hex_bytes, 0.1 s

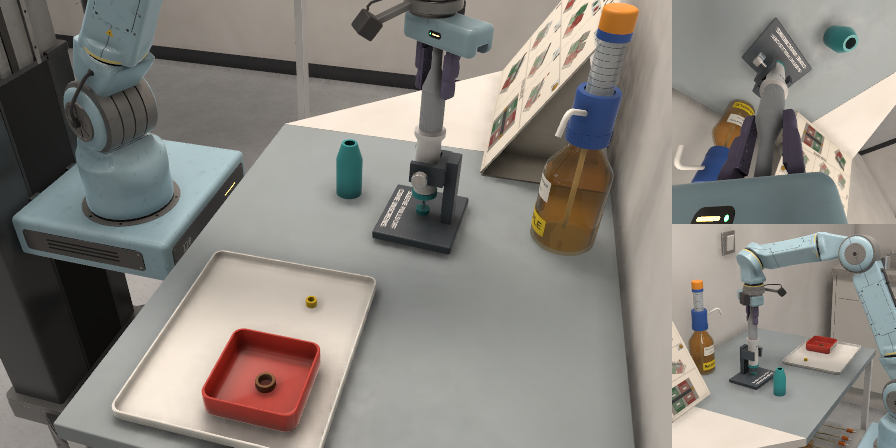R 114 330 759, 0 100 0, -66 0 75, 29. Camera 544, 0 59 81, 100 0 0

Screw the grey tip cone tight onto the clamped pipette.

7DA7F88017FF7FEA70FE4
